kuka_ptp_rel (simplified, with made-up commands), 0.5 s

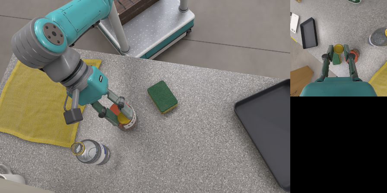R joints 48 67 59 35 -102 -7, 963 -536 1131, 61 15 -78, -31 -86 -41, 30. Camera 1139 -523 1664, -31 11 -94, 59 80 -11

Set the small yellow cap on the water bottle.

PTP_REL {A1 2.59, A2 7.25, A3 -12.78, A4 -4.96, A5 9.76, A6 -23.74}
GRIP(20.0)
